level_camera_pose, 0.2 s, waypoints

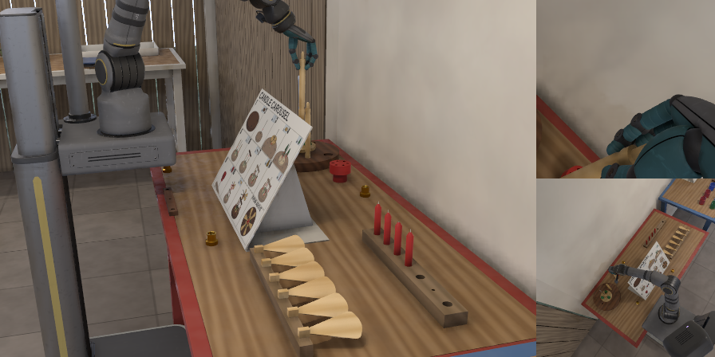R 86 274 1673, 0 100 0, 97 0 26, 8, tips 13 29 105, 20 49 105, 5 50 105. Base. Camera 594, -1 34 94, 100 2 0
R521568668500600500597500526008t500500500i500500500m500500500 B500500500

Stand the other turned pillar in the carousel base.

R520567671500600500597500526000t502512496i499493498m500494498
